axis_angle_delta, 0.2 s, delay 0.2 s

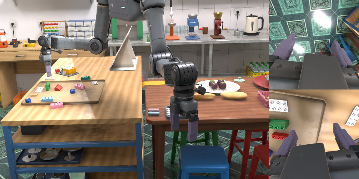R 341 -558 932, 0 -1 -100, -17 -98 1, 94. L 203 737 1000, 0 0 -100, 0 -100 0, 94. Base. Camera 852 1653 1527, -43 -85 -31, -89 46 -3

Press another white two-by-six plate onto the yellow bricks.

right position: 6.8 7.2 -0.5; rotation: 0.02 -0.03 -1.00 13.7
left position: 0.0 0.0 0.0
base: 0.0 0.0 0.0
